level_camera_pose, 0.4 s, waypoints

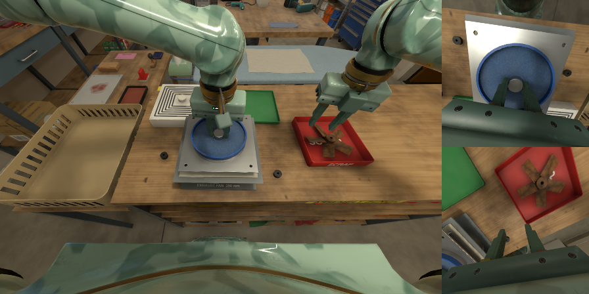R 270 291 267, 0 100 0, 96 0 -29, 40. L -5 310 251, 0 100 0, -99 0 12, 29. Base. Camera 446, 0 84 55, 100 0 0
R568573317500600500596500471040 L499578313500600500401500512029 B500500500

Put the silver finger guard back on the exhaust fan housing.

L499580313500600500401500512019
